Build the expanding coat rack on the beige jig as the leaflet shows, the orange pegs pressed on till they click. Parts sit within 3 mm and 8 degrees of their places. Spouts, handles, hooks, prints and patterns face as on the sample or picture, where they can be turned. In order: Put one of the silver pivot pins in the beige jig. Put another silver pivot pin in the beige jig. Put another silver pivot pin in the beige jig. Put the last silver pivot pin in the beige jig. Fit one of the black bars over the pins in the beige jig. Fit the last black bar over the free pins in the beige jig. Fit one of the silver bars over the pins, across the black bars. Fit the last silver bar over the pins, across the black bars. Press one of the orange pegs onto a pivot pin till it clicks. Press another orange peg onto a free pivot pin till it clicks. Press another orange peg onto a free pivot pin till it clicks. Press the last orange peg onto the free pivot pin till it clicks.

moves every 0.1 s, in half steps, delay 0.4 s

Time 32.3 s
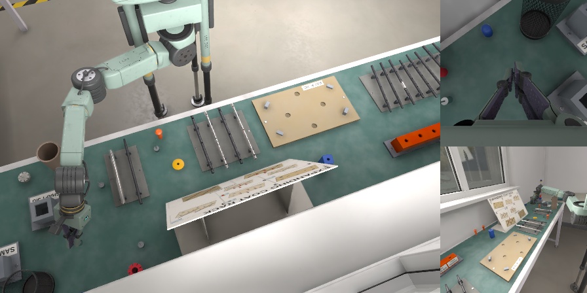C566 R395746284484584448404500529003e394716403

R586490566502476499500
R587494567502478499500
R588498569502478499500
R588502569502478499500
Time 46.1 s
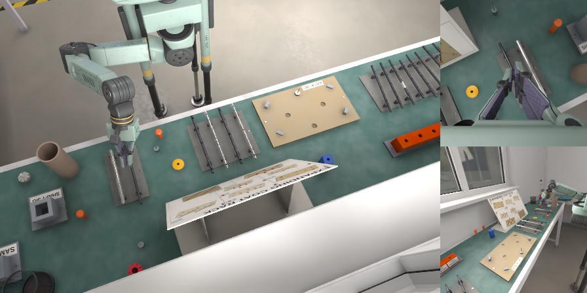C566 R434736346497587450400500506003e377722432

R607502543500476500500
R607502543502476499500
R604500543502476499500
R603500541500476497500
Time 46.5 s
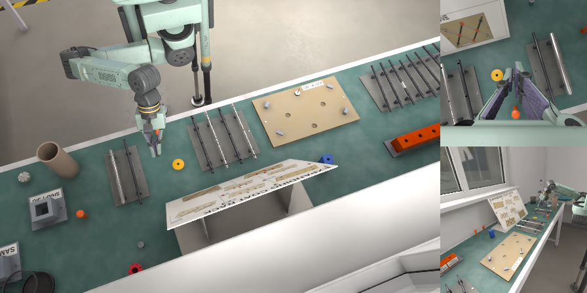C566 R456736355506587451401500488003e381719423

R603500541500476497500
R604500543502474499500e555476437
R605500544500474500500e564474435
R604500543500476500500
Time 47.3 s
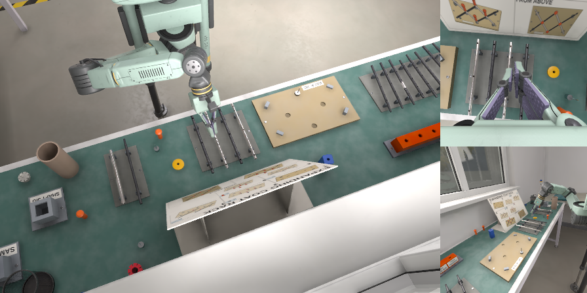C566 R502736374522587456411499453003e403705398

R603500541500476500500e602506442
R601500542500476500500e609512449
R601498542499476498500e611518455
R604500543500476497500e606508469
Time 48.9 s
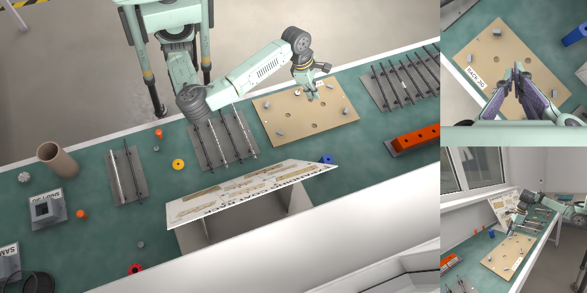C566 R592738412545588483465500406003e490706379

R503534498
R498522497
R499510498
hold
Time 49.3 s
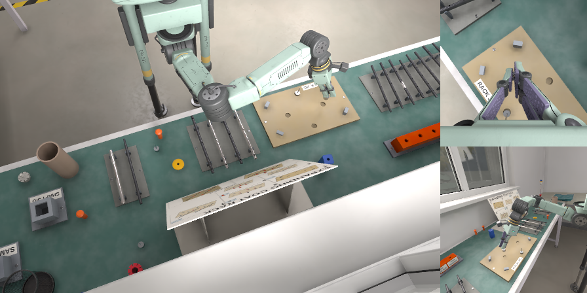C566 R605748417547587486472500404003e499711381

hold
hold
R499512498
R497522500
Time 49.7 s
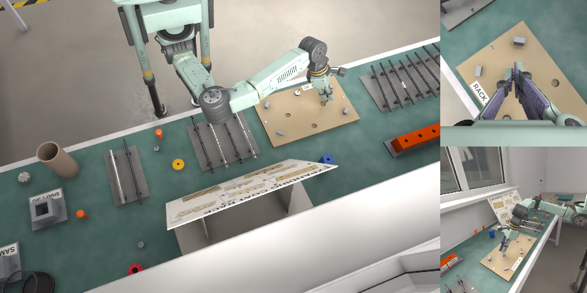C566 R605752417547587486472500404003e499712380

R497524500
R498520501
R500516500e503514498
R500512500
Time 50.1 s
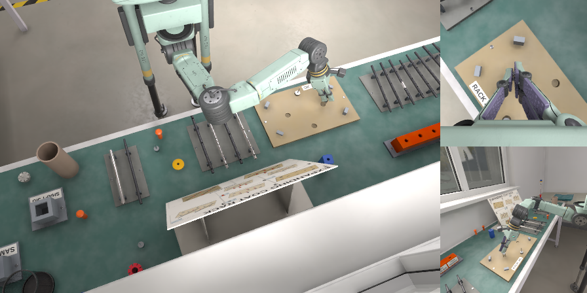C566 R605754417547587486471500404003e499713380

hold
R500502500
hold
hold
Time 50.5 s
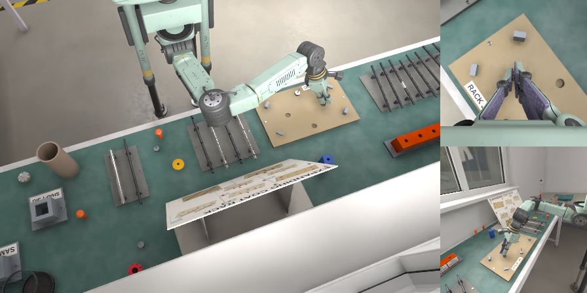C566 R605758417547587486472500404003e499716379

R500502500500500500510
R500502500500500500508
hold
hold
hold
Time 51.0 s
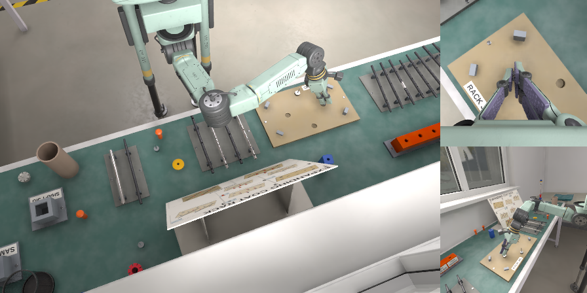C566 R605758417547587486471500404006e499716379

hold
R500474500
R499446498500502500503
R490422493500508500500
R475408483500514500505
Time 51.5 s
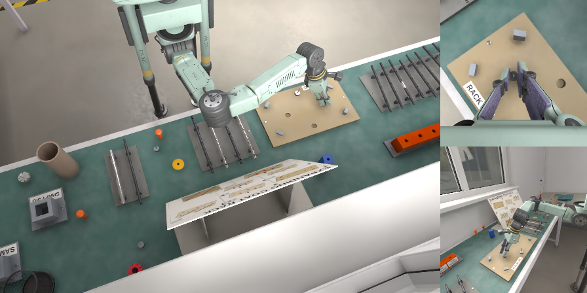C566 R605758417547587486472500404014e499716379

R452414468500522500500
R432430456500526500500
R420452445498526501500
R410466439498524501500
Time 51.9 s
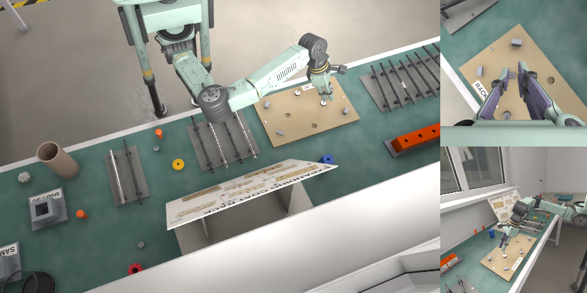C566 R602743415547587483466500406019e497708381

R406480437500522500500e413498480
R404490437500522500500e411508481
R404498437498522501500
R405500439498520501503
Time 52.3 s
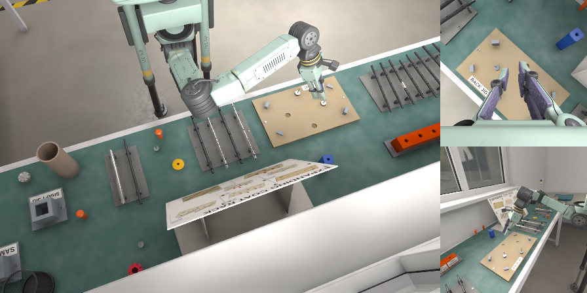C566 R586731404543587475449500414019e482701379

R404502437500520500503
R402504435501520502503
R404502437500520503500e411520504
R405500439498520501500
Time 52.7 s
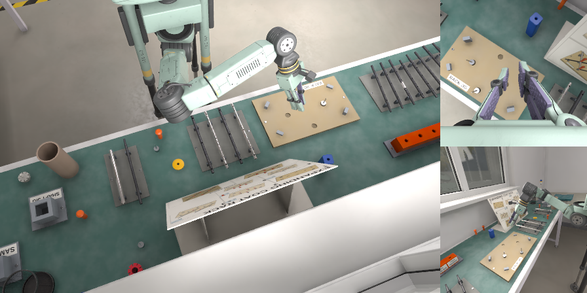C566 R565729391539586468437500423019e462702376

R404502437498520501500
R405502439500520500500
R406500437500520500500
R404500437500520500500e425526526
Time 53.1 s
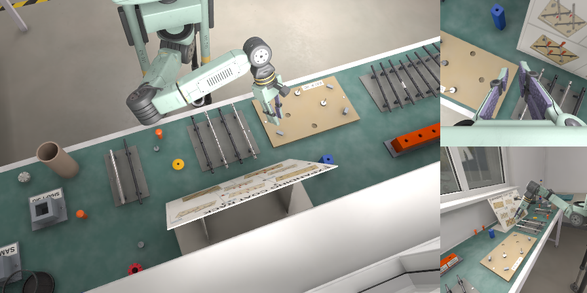C566 R544729377534586462426500433022e442707376

R405500439498520501500e431524528
R404502437498522501503e431520534
R406500440498520501503e427494549
R405500439500520500500e432490553
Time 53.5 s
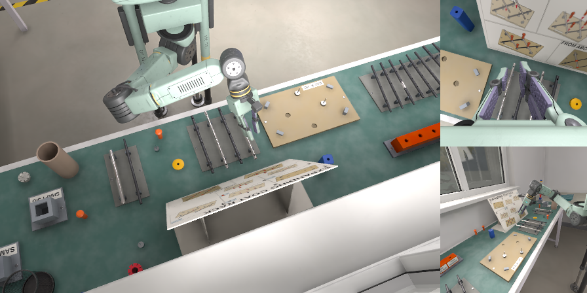C566 R523729364529586458417500444022e423712381

R405498439500520500500
R404500437500520500500
R405502436498520501500
R405500436498520501500
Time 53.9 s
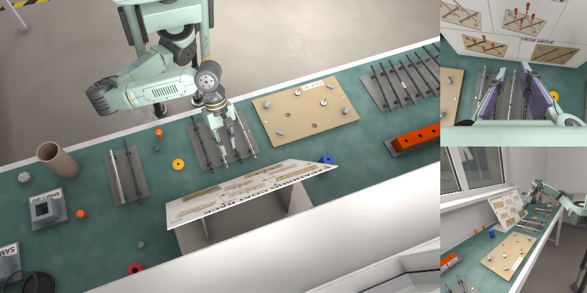C566 R503729351522586453409500458025e407714391

R410500435500520500500
R410500432500520500500
R411500427498522501500
R415500426498522501500e494508505
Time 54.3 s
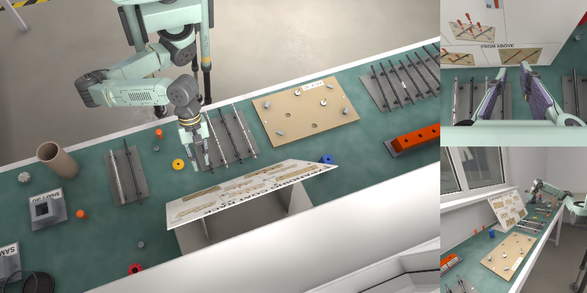C566 R482729337515586450404500471025e398717398

R419498421498522501500
R424500417498520501503
R432498411497520500500
R438500406497522500500
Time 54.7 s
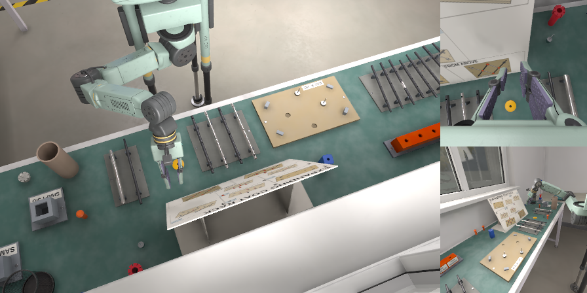C566 R463729321507586449401500486025e395719402

R451504400498522501500
R462514399498520501500
R472536411496514501500
R480558433496508501500
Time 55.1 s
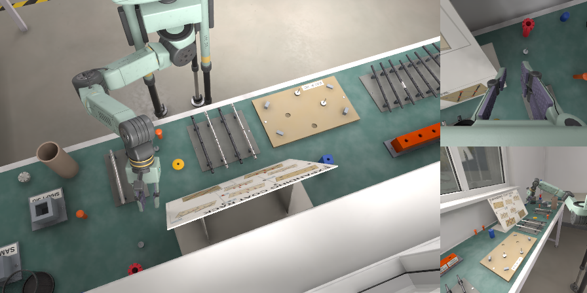C566 R447729302499586448400500502028e398718398

R491562462
R501550484
R505532496
R503524500
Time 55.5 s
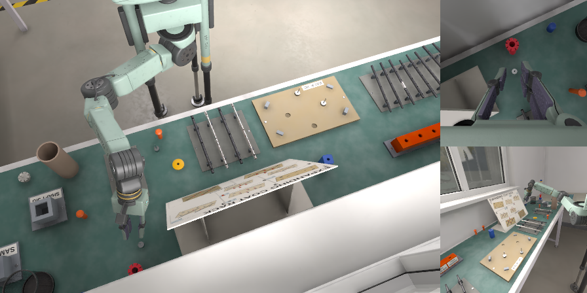C566 R439737284494585449401500513028e406719391

hold
hold
hold
R500500500
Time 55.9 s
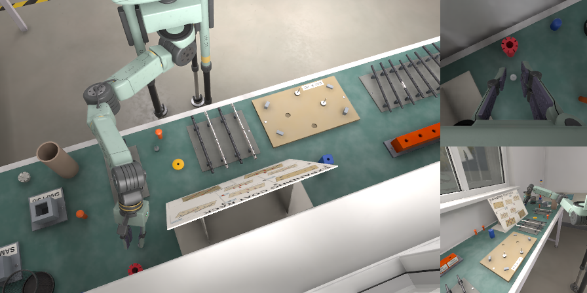C566 R439745282493585448401500513028e405723390

R500504500500500500493
R500524500
R500544500500500500491
R500552500
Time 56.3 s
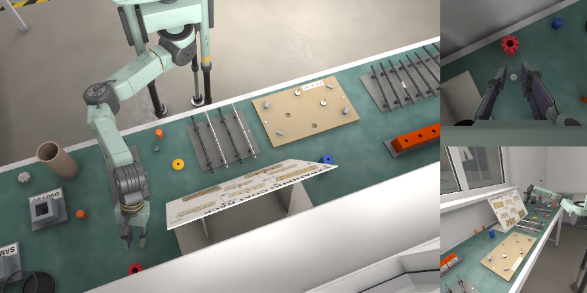C566 R439745282493585448401500513028e405724390

R501550502
R501538502
R500524500
R500512500
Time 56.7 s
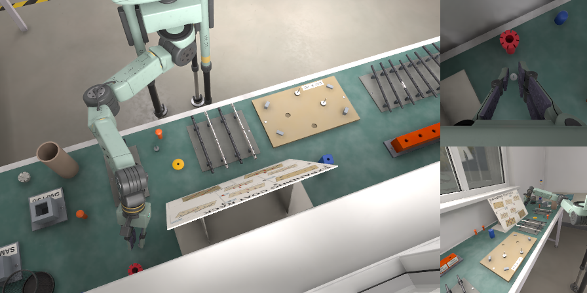C566 R439753282493585448401500513017e403728391

hold
R500500500
R500500500500500500482
hold
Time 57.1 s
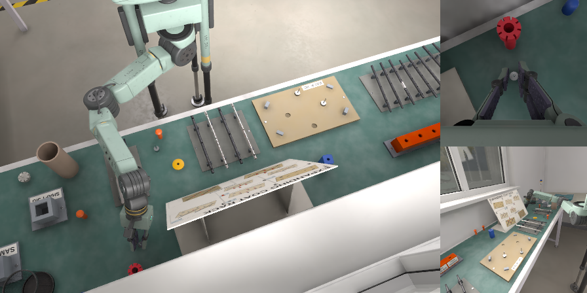C566 R439759282493585448401500513017e403731392

hold
hold
hold
hold
hold
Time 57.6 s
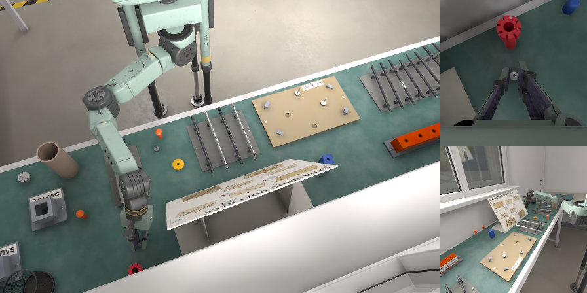C566 R439759282493585448401500513007e403731392

hold
hold
hold
R500480500
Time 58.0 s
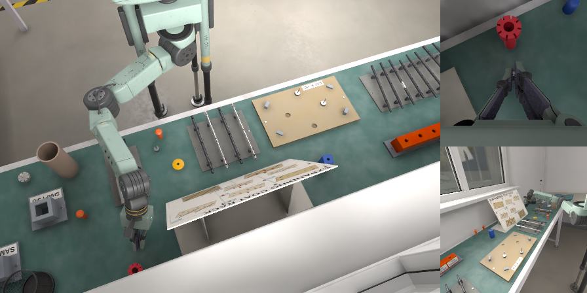C566 R439759282493585448401500513003e403731392

R500456500
R500430500
R500412500
R500414500
